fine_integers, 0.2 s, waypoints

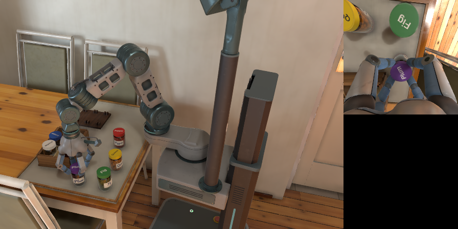R 447 281 91, 0 0 -100, 53 85 0, 47, tips 0 -32 157, 33 0 157, 0 34 157, -33 0 157. Base. Camera -197 1016 951, 28 -79 -55, -93 -36 4
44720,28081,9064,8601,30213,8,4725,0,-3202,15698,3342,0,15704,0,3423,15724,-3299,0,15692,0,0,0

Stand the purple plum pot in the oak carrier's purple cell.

44726,28102,9237,8600,30211,12,3225,0,-528,14308,-532,0,13472,0,-689,13365,598,0,13448,4,0,-1
